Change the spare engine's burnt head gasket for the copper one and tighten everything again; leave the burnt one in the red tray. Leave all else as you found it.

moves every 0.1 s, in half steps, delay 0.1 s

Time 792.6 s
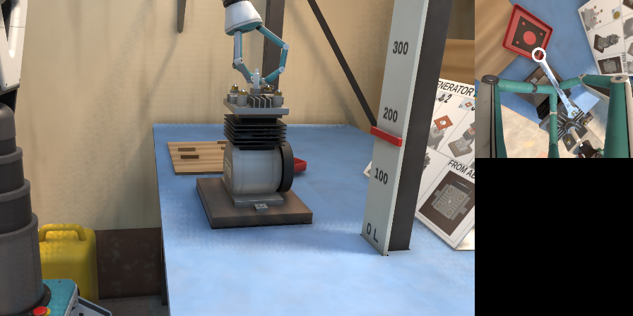C516 R515539499534593485548469418006t500496666i515509669m494502667e462453427

hold
hold
R506498503500512500500
R516498503500524500500
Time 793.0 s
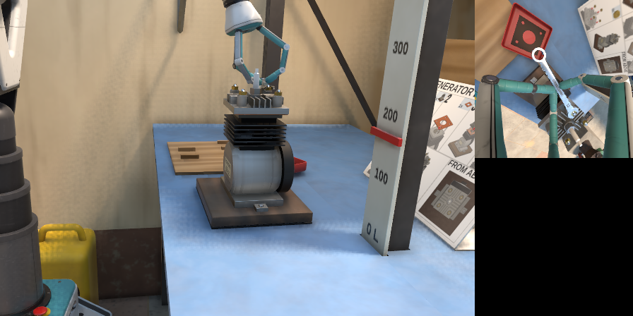C516 R515539498534593485548469418006t500496666i515509669m494502667e462453427

R530498502500542502500
R541498499500558502500
R548496495500568500500
R550496491500574500500
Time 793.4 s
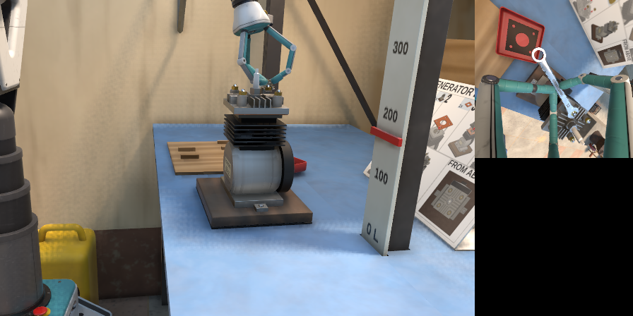C516 R519539498529593479532470410006t500496666i515509669m494502667e464454433

R550498483500576500500
R549498478500578500500
R546498472502578500500
R543498467502578500500
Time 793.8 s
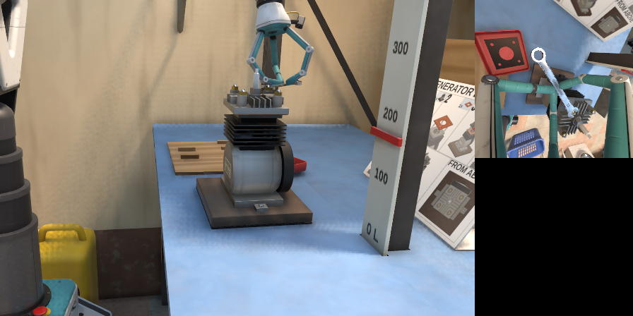C516 R527539495517593469492470405006t500496666i515509669m494502667e466458443

R540496461502578500500
R537498456500576500500
R529498454500574500500
R523498453500570500500
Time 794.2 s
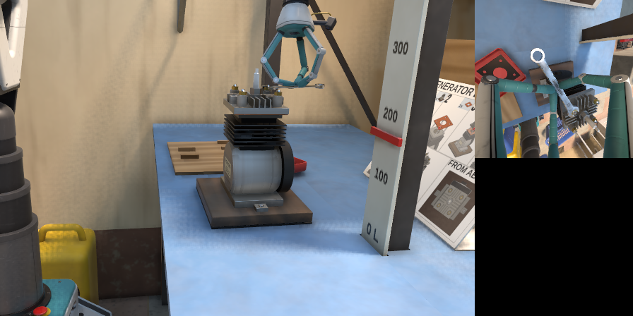C516 R533539489502594465452470417006t500496666i515509669m494502668e468463451

R519498455500566498500
R512498455500558498500
R508498459500550498500
R505498462500544500500
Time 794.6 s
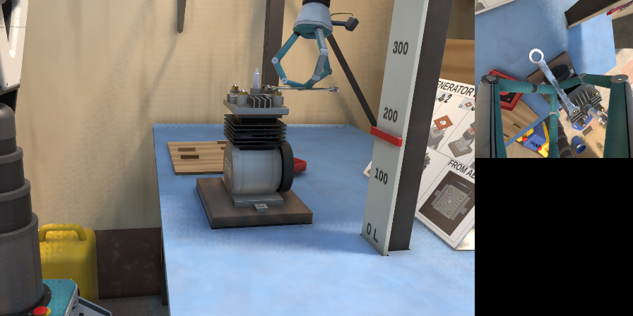C516 R535539482489594467425470441006t500496666i516508668m494502668e468468456

R502498466500536500500
R499498471500530500500
R498498475500522500500
R498498479500516500500
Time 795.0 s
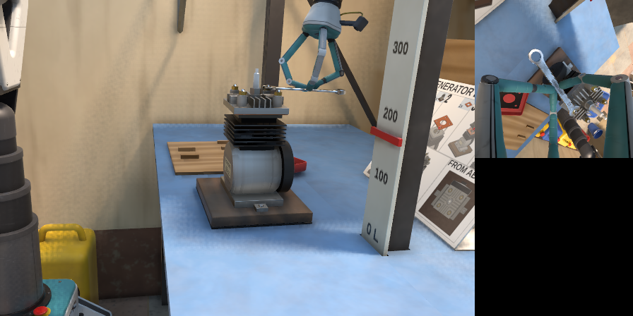C516 R536539478482594471414470458006t500496666i516508669m494502668e469471458

R497498483500510500500
hold
hold
hold
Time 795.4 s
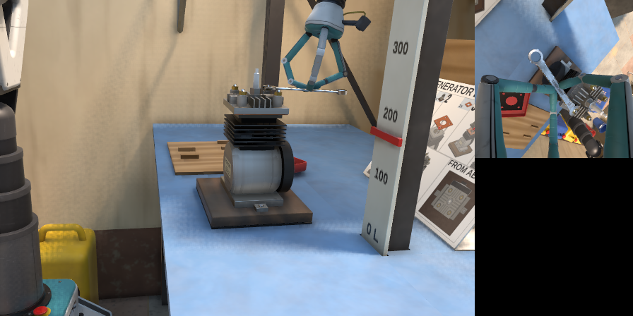C516 R536539477480594472411470465006t500496666i516508669m494502668e469472459

hold
R495500493500498500500
R496500497498490500500
R495500503498484500500
R495498507498480500500
